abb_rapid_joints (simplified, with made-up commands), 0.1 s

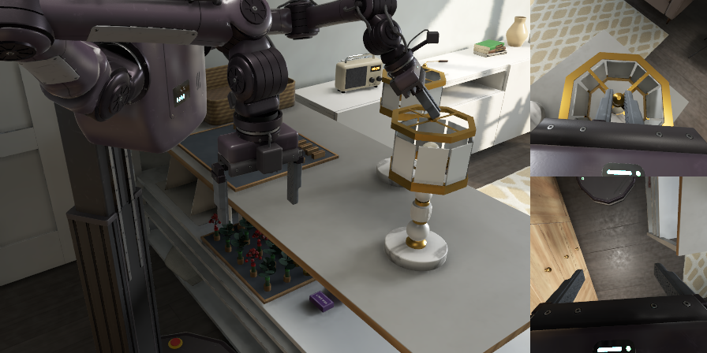R joints 160 54 -144 126 -77 33 -169, 384 -278 1160, 0 0 -100, 69 72 0, 110. L joints 78 56 -63 102 -77 -30 -53, 624 266 1137, 64 1 -77, 3 -100 0, 17. Torso joints 807. Base. Camera 613 -943 1594, -27 83 -48, 95 31 -1
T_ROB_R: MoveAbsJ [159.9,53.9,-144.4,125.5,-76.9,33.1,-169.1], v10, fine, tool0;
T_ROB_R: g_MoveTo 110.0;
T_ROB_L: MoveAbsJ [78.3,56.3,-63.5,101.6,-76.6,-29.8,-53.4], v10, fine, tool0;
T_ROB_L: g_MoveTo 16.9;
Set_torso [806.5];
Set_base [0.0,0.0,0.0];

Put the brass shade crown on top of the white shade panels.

T_ROB_R: MoveAbsJ [160.0,53.9,-144.4,125.6,-76.9,33.1,-169.1], v10, fine, tool0;
T_ROB_L: MoveAbsJ [77.9,55.0,-64.0,100.6,-75.6,-30.8,-53.7], v100, fine, tool0;
T_ROB_L: g_MoveTo 0.0;
